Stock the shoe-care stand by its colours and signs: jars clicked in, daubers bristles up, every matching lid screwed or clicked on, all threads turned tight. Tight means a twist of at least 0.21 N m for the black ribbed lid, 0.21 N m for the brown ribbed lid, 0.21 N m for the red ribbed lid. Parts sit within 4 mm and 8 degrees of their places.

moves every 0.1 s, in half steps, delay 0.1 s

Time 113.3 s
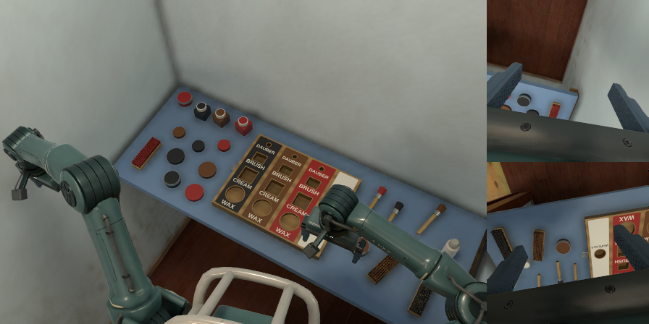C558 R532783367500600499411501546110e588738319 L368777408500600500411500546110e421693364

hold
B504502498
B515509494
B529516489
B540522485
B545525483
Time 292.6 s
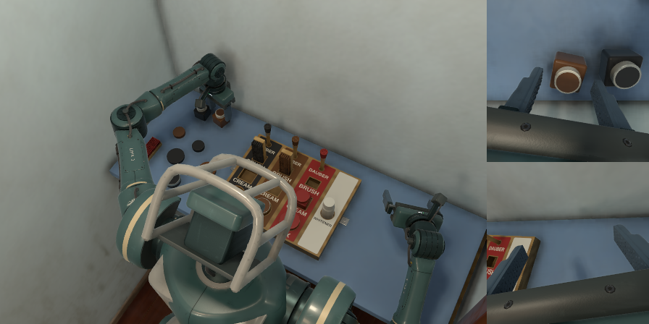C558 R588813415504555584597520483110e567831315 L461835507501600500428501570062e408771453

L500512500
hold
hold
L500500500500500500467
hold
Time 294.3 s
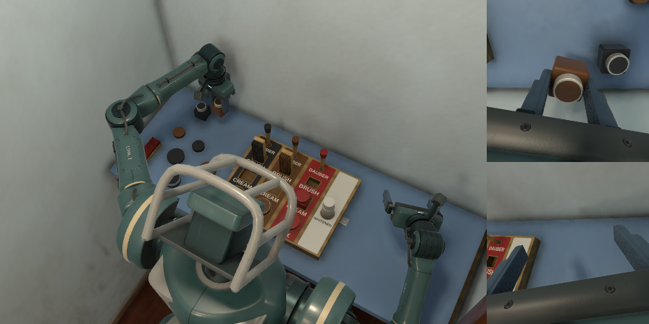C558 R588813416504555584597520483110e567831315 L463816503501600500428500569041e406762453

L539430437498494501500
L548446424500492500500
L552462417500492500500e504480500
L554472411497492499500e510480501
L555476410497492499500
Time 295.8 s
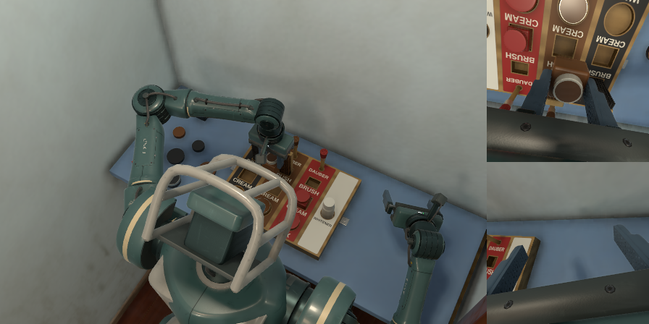C558 R588813415504555584597520483110e567831315 L501807440500600500415500552041e426754455

L502600496
L500580500500498500500
L499554503
L500526500
L500506500
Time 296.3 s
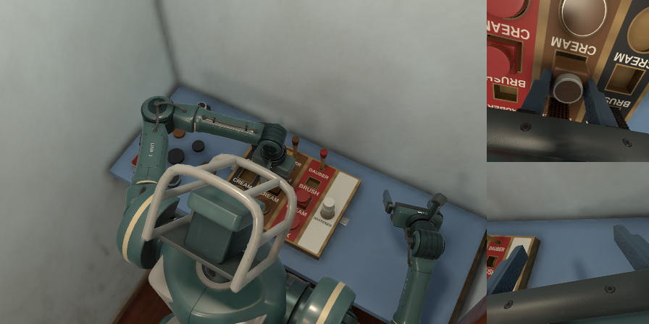C558 R588813416504555584597520483110e567831315 L502828439500600499414500551041e428766456

L500500500
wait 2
L500508500e498494501
L500520500e500502500
L500524500500502500500
L500524500
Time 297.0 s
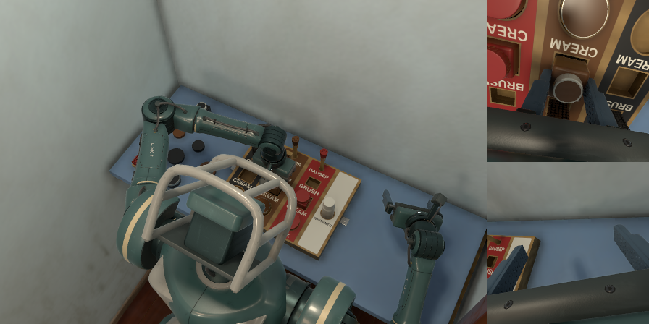C558 R588812415504555584597520483110e567831315 L502831439500600500414500551041e429767456

L500520500
L500514500
hold
hold
hold
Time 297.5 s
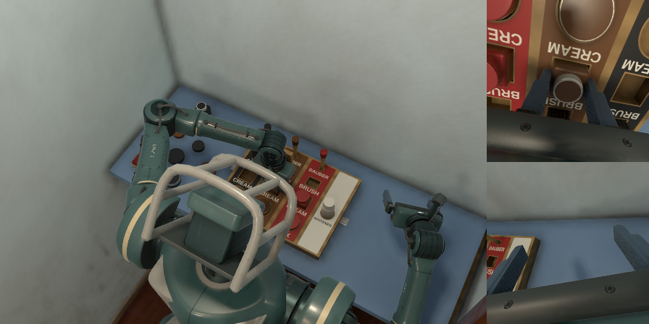C558 R588813415504555584597520483110e567831315 L502835439500600500415500552041e429769456

L500514500
L500524500
L498532501
L498540501
L500540500
L500538500
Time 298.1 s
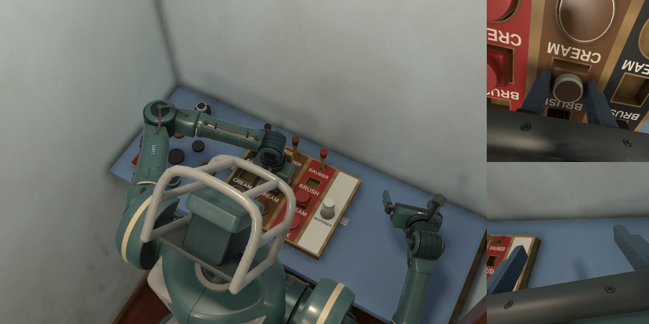C558 R588812415504554584597519483110e566831315 L502835439500600500415500552041e429769456

L500528500
L500516500
L500504500
L500496500
L500494500
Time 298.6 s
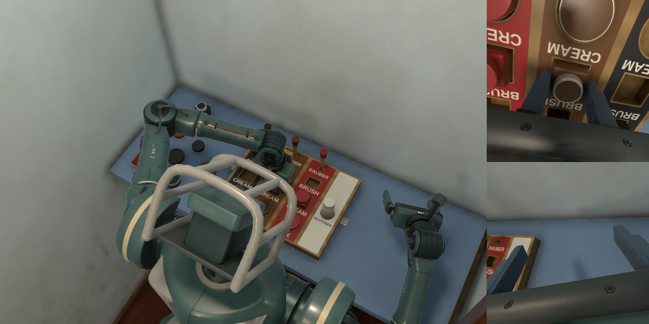C558 R588813416504555584597520483110e567831315 L502835439500600500415500552041e429769456

hold
hold
hold
L500494500500500500515
hold
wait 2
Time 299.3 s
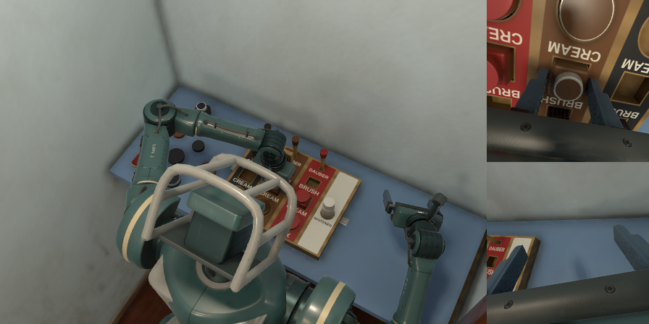C558 R588812415504555584597520483110e567831315 L502834439500600500415501552056e429769456

hold
L500502500
hold
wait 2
L500480500
L498460501
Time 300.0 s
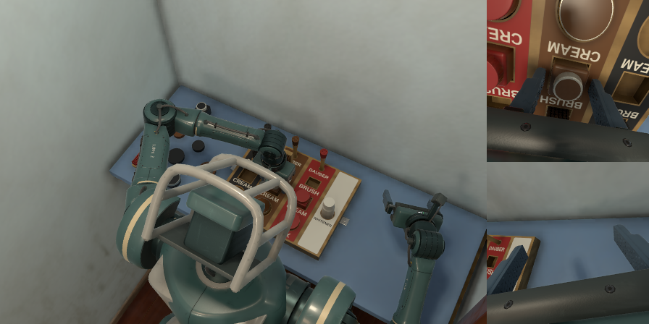C558 R588813416504555584597520483110e567831315 L502833439500600500415500552056e428768456

L489456509500498500500
Re501500502 L473464521500496500505e467476499
L450476537500494500500e440484497
L431490552500494500500e422492491
L420500558498492501500
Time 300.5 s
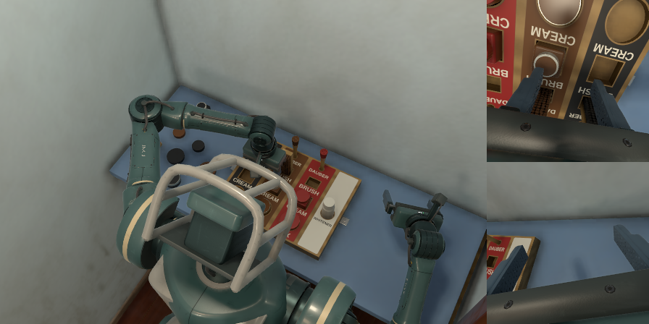C558 R588813415504555584597520483110e567831315 L491824447501600500413501549061e416764455

L420504561500492500500
L420508561500492500500
L420508561501492502500
L420508561501492502500
L420508561500492500500e439500474
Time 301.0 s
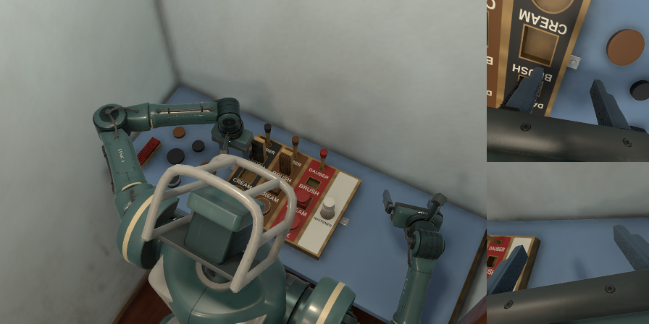C558 R588812415504555584597520483110e567831315 L469826464501600500409501542061e395765449

L420508561500492500500e447498474
L422508560500492500500e456500473
L422508560500492500500e462502476
L422508560501492502500e468500478
L422510560501492502500
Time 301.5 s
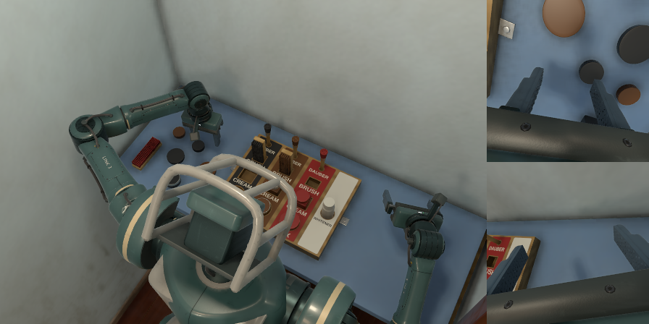C558 R588812415504555584597520483110e567831315 L447828481501600500406501535061e383765441

L420512561500492500500
L423516558500492500500
L429520553501494502500
L448526538501496502500
L470526523
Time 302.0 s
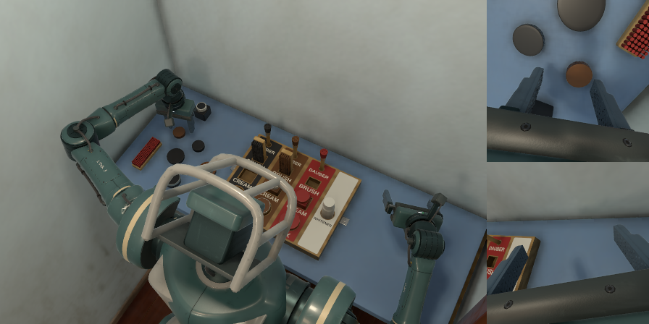C558 R588813415504555584597520483110e567831315 L428833495501600500404501529061e379767439

L487516510500498500500
hold
hold
L502500499
hold
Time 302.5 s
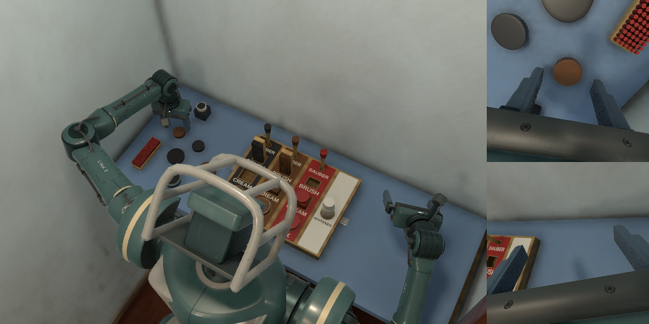C558 R588813415504555584597520483110e567831315 L426835497501600499404501528061e379767439

L500508500
L500524500
L500532500
L500532500
L501522502
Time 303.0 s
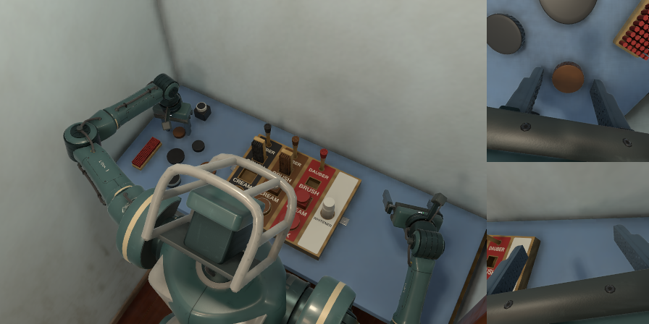C558 R588813416504555584597520483110e567831315 L426841496501600499404501528061e380769439

L500510500
hold
hold
L500500500503500501467
hold
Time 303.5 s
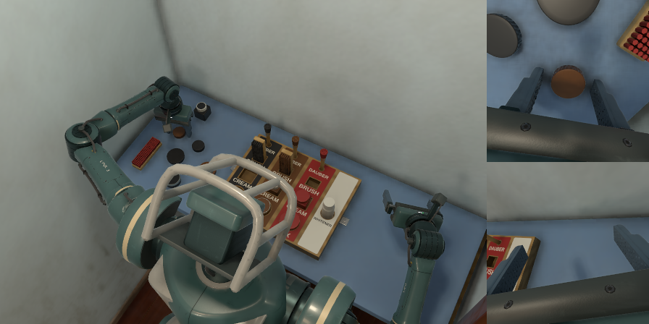C558 R588813416504555584597520483110e567831315 L426843496500600500404500528057e380769439

L500500500500500500500
hold
hold
hold
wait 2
L502476499500498500500
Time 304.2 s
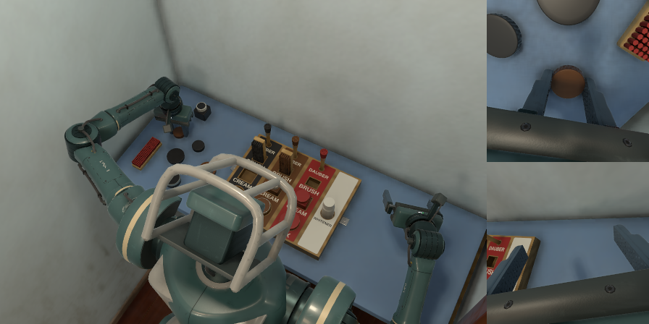C558 R588813415504555584597520483110e567831315 L426843496500600500404500528038e380769439

L507452496500496500500
L524434481500490500500
L543428467500484500500e498480501
L560432456498478501500e506480506
L569448448498474501500e513486511
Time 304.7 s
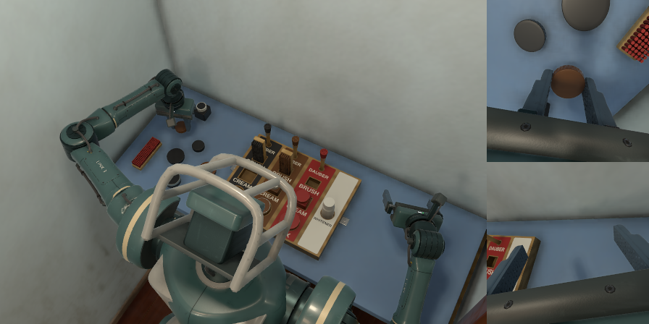C558 R588812416504555584597520483110e567830315 L431829493500600501402500521038e379766438

L575460443500470500500e519490512
L578466440499468498500e524490516
L580470439499468498500e532490522
L578472440498468501500e539490525
L580470439500468500500e544486527
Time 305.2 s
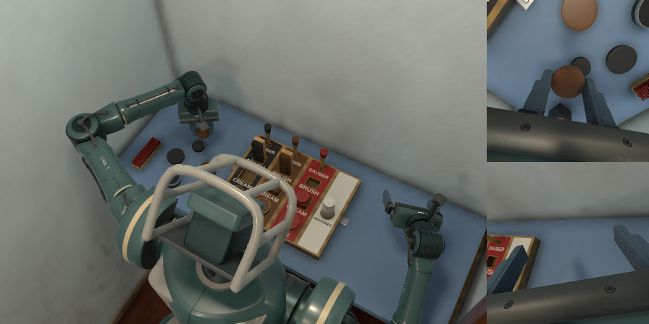C558 R588813416504555584597520483110e567831315 L452818477500600500400500493038e385762443

L580470439499468498500
L580470439499468498500
L578470440500468500500
L578470440500468500500
L580472439499466498500e576474521
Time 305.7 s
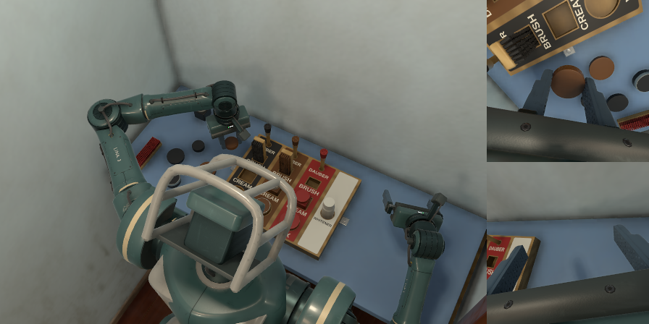C558 R588812416504555584597520483110e567831315 L476809458499600500408499461038e403758452

L582478438499466498500
L580490439500468500500
L574518445500470500500
L563546454499474498500
L541574471499484498500
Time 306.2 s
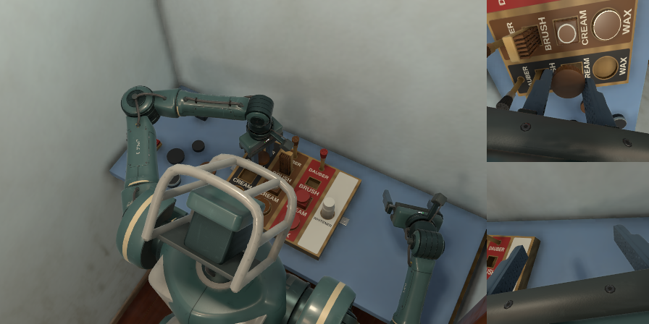C558 R588813415504555584597520483110e567831315 L497808442499600499424499435038e425756455

L520588483500492500500e524536504
L507576493e511532503
L502552499e501524502
L500526500e500508500
L500508500e500500500
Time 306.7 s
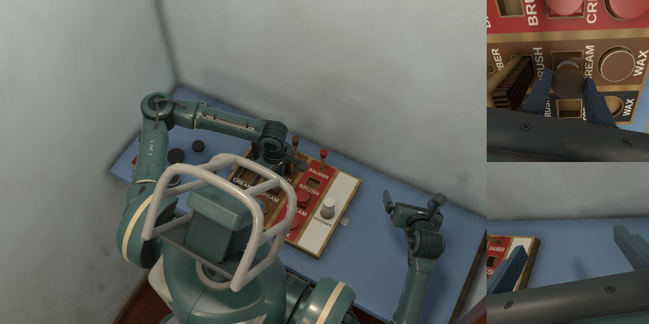C558 R588813415504555584597520483110e567831315 L502826438499600499428499431038e429763456

hold
hold
hold
hold
L500508500499498498500
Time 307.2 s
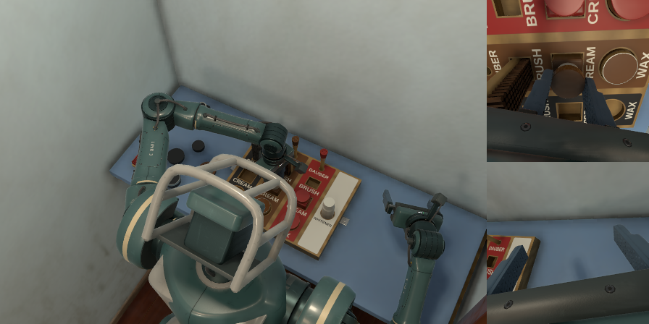C558 R588813415504555584597520483110e567831315 L502827439499600499428499431038e429762456

L500516500
L498518501
L500512500
L500506500
hold
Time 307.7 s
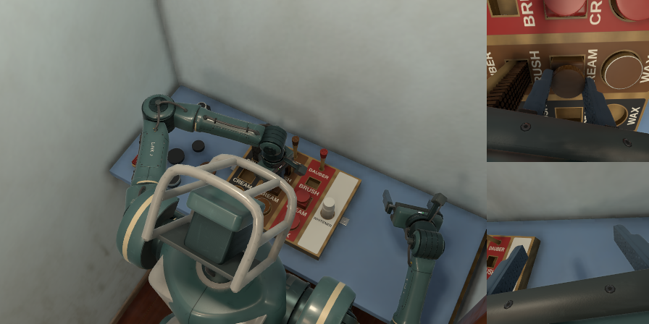C558 R588812415504555584597520483110e567831315 L502830439500600499428499430038e429764456

hold
L500502500500526500500
L500504500500556500500
L500504500500580500500
L500504500500596500500
L500504500500602500500e502496499
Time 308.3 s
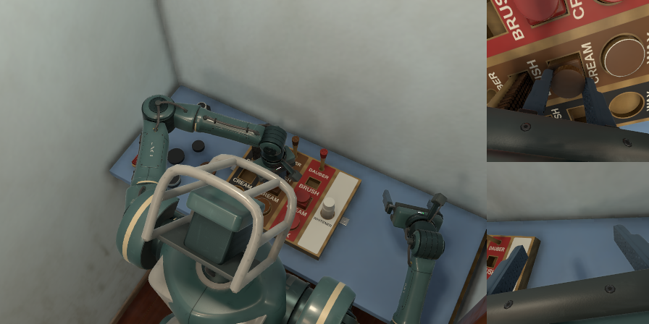C558 R588813415504555584597520483110e567831315 L502830439500600499405499470038e429765456

L500504500500604500500
L500504500500604500500
L500504500500604500500
L500504500500604500500e502498499
L500504500500606500500
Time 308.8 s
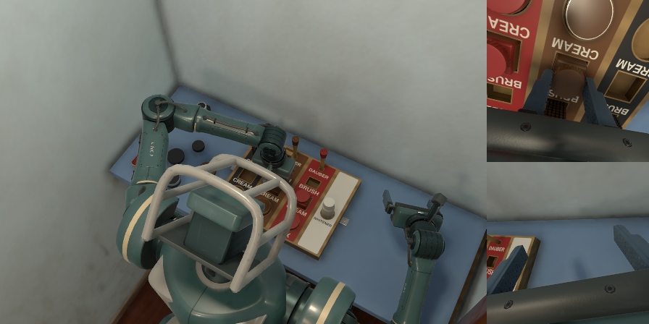C558 R588813415504555584597520483110e567831315 L502830439500600499421501561038e429764456

L500504500500606500500
L500504500500604500500e500498500
L500504500500604500500
L500504500500604500500
L500504500500604500500e500500500
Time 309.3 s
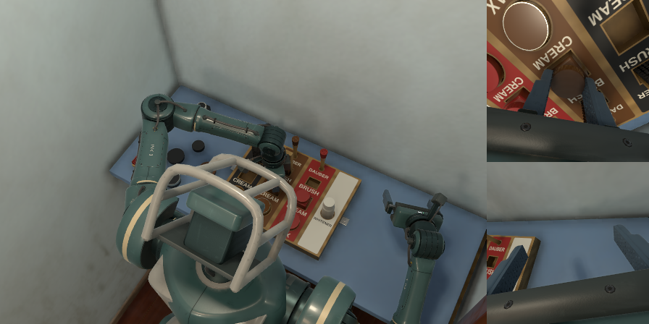C558 R588812415504555584597520483110e567831315 L502830439501600499508501600038e428764456

L500504500500604500500
L500504500500604500500
L500504500500604500500e500496500
L500504500500604500500
L500504500500604500500
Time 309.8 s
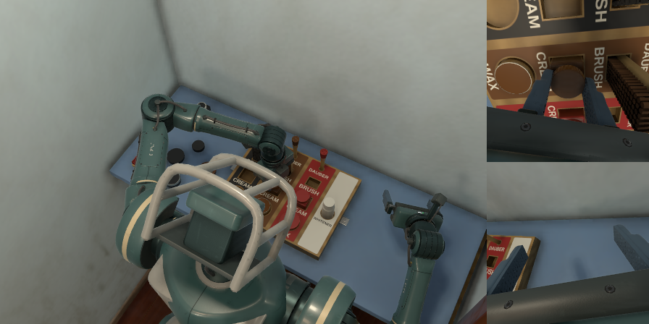C558 R588812415504555584597520483110e566830315 L502830439500600499587500549038e429763456

L500504500500604500500
L500504500500604500500
Re500502500 L500504500500604500500e500496500
L500504500499604498500
L500504500500604500500
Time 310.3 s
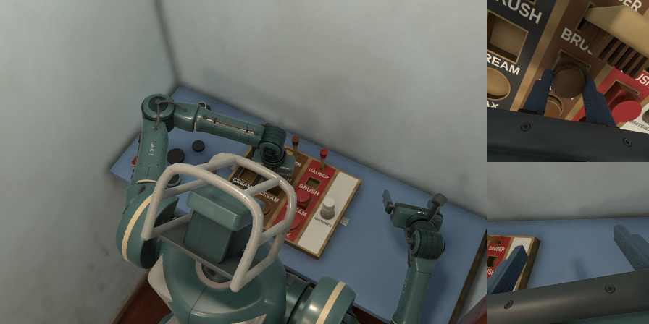C558 R588813415504555584597520483110e566830315 L502830439500600498593499464038e429763456

L500504500500604500500
L500504500499604498500e502496499
L500504500500602500500
L500504500500586500500
L500504500500566500516
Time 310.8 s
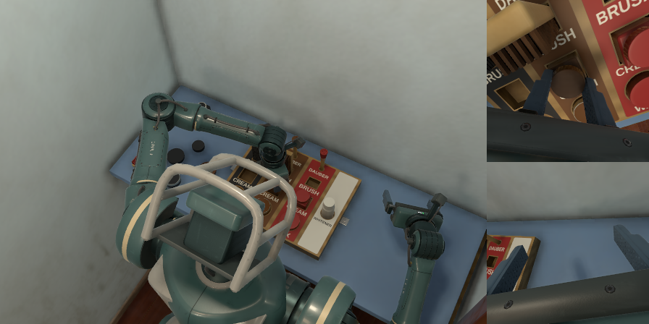C558 R588812415504555584597520483110e566830315 L502830439500600499515499401038e429763456

L500504500500538500500
hold
L500500500500502500500
hold
hold
L501500502500474500500
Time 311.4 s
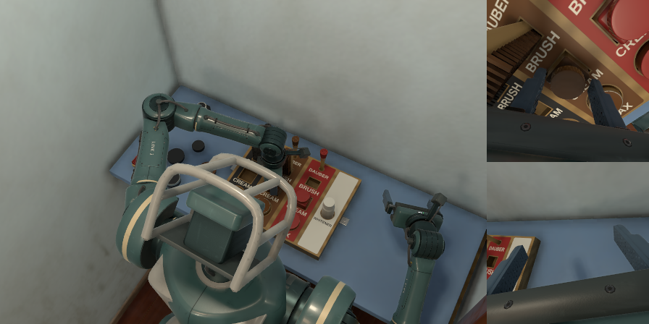C558 R588812415504555584597520483110e566830315 L501831439499600499492499400054e429763456

L501500502500446500500
L500500500499424498500e497498499
L500498500499408498500
L500498500500402500500
L500500500500400500500
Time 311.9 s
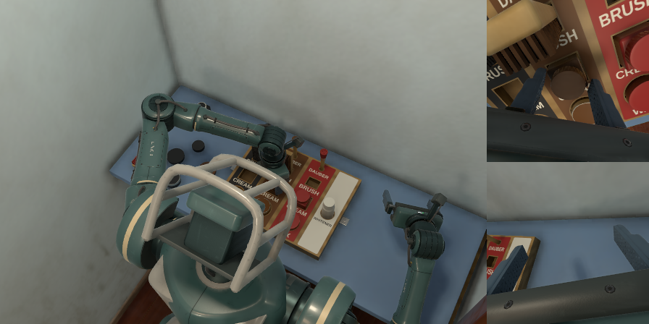C558 R588813415504555584597520483110e567831315 L502831439501600498553498415054e429763456

L500500500500400500500e500498500
L500500500498400501500
L500500500500400500500
L500500500500398500500e502496499
L500500500500398500500
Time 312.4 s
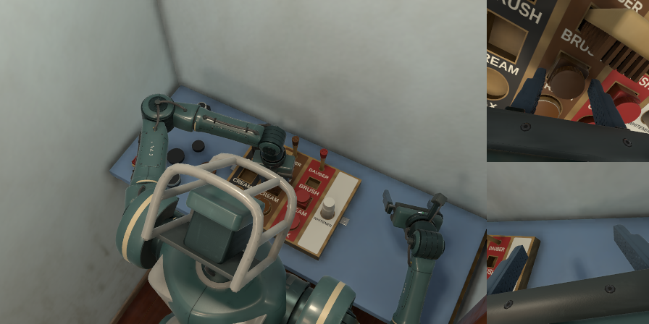C558 R588813415504555584597520483110e566831315 L502831439501600499600499494054e428763456

L500498500500400500500
L499500498500400500500
L499500498500400500500e500498500
L500500500498400501500
L500500500498400501500
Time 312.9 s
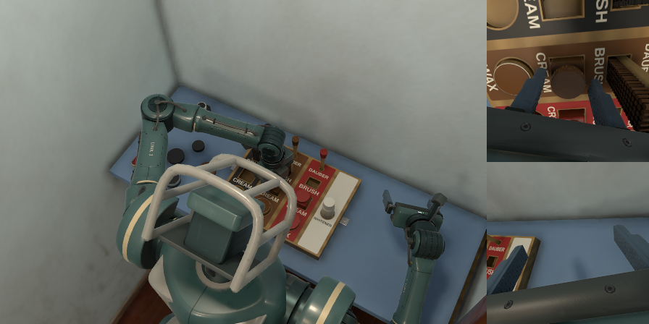C558 R588812416504555584597520483110e567831315 L501830439501600499562500579054e428764456

L500500500500398500500e500500500
L500500500500398500500
L500498500500400500500
L500500500500400500500e500498500
L500500500500400500500
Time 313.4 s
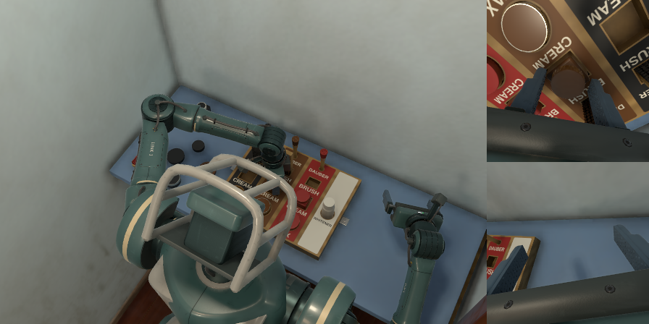C558 R588813415504555584597520483110e567831315 L502830439501600499471501596054e428764456

L500500500500398500500
L500500500500398500500
L500500500500402500500e502500499
L500500500500416500500
L500498500500436500500
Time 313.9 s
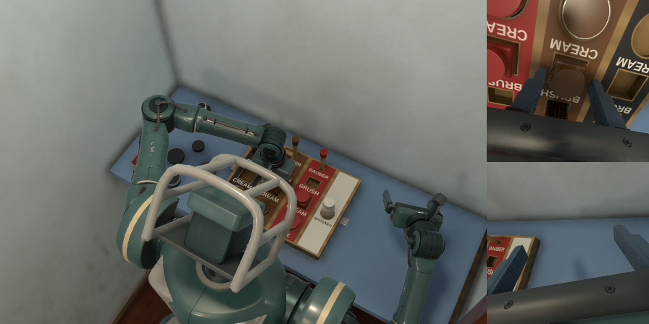C558 R588813415504555584597520483110e567831316 L502830439500600500406500533054e429764456

L500500500500464500500
L500500500
hold
L500500500500502500473
hold
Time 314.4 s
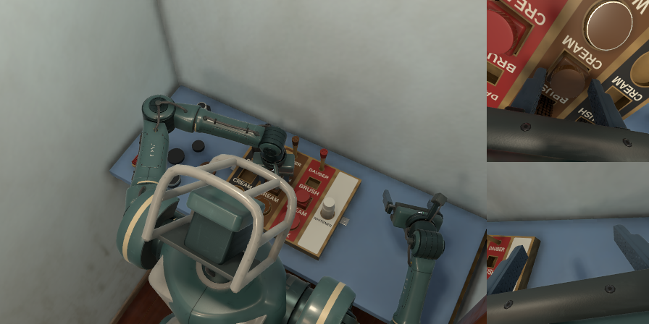C558 R588812415504555584597520483110e567831316 L501830439500600500401500511054e429765456

L500500500500500500500
hold
hold
hold
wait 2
L500500500500526500500
